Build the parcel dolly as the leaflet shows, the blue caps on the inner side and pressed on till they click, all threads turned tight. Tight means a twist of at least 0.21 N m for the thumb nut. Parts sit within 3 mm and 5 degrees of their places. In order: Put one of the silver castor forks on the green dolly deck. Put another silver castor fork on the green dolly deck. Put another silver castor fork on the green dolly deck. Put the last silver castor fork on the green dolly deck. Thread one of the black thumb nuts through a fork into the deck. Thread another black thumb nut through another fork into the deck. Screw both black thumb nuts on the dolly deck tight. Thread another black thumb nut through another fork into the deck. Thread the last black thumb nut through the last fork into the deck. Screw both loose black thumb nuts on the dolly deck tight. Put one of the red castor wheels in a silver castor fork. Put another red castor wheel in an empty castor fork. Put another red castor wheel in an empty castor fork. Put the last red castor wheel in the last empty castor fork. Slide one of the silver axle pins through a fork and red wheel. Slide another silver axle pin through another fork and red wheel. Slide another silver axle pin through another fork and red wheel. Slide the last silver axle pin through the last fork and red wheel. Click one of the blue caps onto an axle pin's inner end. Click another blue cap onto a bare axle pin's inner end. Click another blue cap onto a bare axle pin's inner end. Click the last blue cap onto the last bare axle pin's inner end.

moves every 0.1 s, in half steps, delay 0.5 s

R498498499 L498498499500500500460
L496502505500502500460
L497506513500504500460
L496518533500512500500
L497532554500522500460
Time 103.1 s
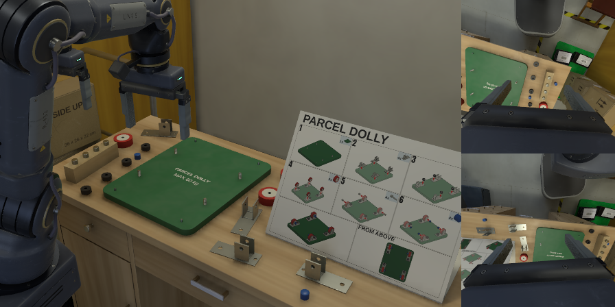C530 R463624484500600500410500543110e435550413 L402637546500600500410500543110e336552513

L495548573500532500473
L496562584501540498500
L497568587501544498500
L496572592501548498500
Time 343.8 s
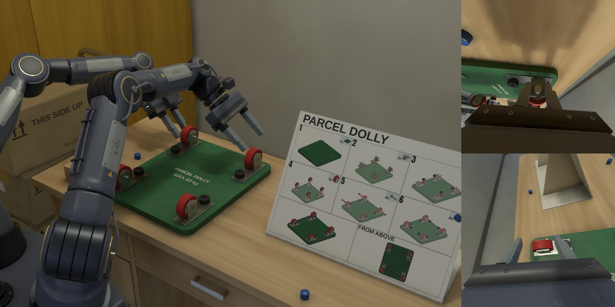C530 R513675565564568466440517422066e437619518 L463689603552576460560500580028e368633583

R446490503517522508500e486498499 L494468501
R422490504528534513500 L494462501
R401496505535548518500 L494466501
R388502505538558520500 L496474499
R380508506538566523500 L498486499
R380508506534570525500
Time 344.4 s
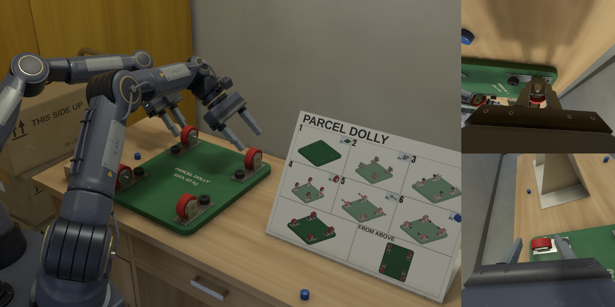C530 R510674565562571465436519426065e435618517 L463686603552576461560500580028e368632582

R382508503528572525500
R381510502524574527500
R378510502519576528500
R378506502512576530500e486484486
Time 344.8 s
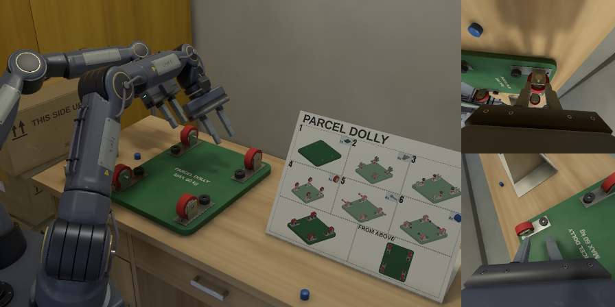C530 R489674567540585467413525458032e432614515 L462680604552576461560500580028e367630581

R382506500506574531500e484486487
R380504499502576532500 L498498499
R379504498496576533500
R382504497491574534500
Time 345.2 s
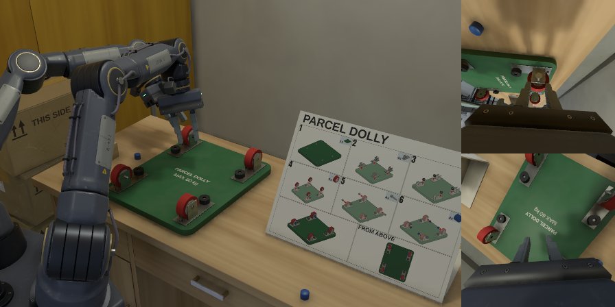C530 R464676568508596472401512511032e430610511 L462680604552576460560500580028e368630581

R383502496487572536500
R384500494483568537500
R379498490476568540500e482484481
R385502487473564540500e480486484
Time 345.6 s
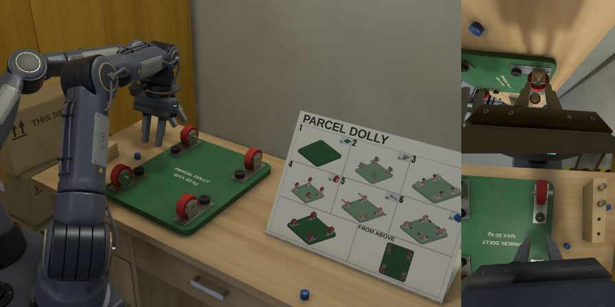C530 R440678568475595481421491561032e426606507 L462680604552576460560500580028e368630581

R398504487474554536500
R416508486479542529500
R440510488485528522500
R466510491493514512500
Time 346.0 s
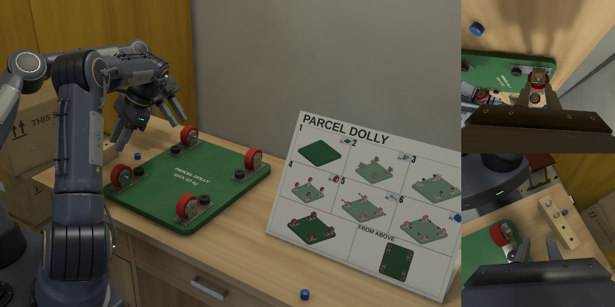C530 R415678568445583491463485592032e423602503 L462680604552576460560500580028e368630581

R484506495
hold
R500498497500500500500
hold
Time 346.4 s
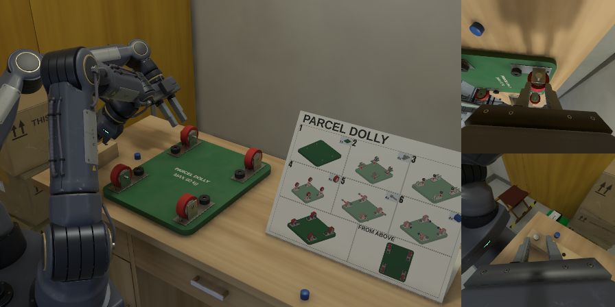C530 R396679566426567501499498600032e420600500 L462680604552576460560500580028e368630581

hold
hold
hold
hold
